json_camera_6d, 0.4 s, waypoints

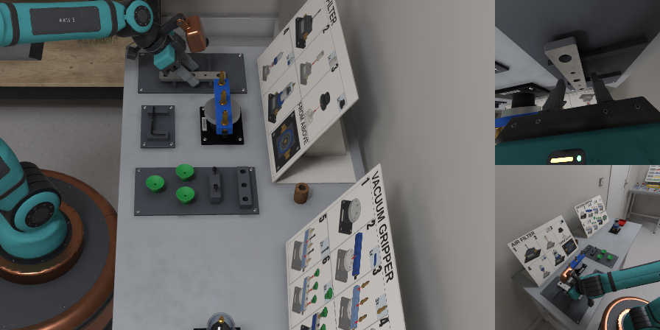R -136 -227 2006, 60 50 62, -7 -74 66, 48. Camera 1370, 7 -67 -74
{"arm": {"position": [-0.136, -0.227, 2.006], "rotation": [-0.798, 0.443, 0.410, -0.071, -0.744, 0.665], "gripper": 0.048}}

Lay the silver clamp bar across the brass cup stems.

{"arm": {"position": [-0.136, -0.228, 2.005], "rotation": [-0.797, 0.443, 0.410, -0.072, -0.744, 0.665], "gripper": 0.000}}
